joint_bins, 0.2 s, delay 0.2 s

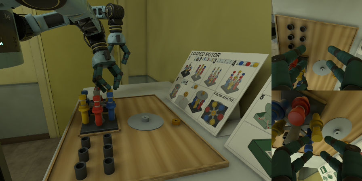R joints 99 15 -106 97 -97 94 -124, 468 -74 156, 19 -35 -92, 91 42 3, 30, tips 18 -23 131, 19 24 131, -19 15 129, -19 -17 130. L joints 112 30 -110 87 -71 83 60, 517 128 228, 0 0 -100, 99 14 0, 44, tips 18 30 131, 19 -30 131, -19 -30 131, -19 30 131. Torso joints 706. Base. Camera 449 -638 301, 19 94 -28, 98 -21 -3

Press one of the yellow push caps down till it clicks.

128 139 134 131 134 121 112 47 128 132 128 128 123 127 128 124 128 128 133 128 128 128 128 128 128 128 128 101 128 128 128 128 128 128 128 128 128 128 128 128 128 128 128 128
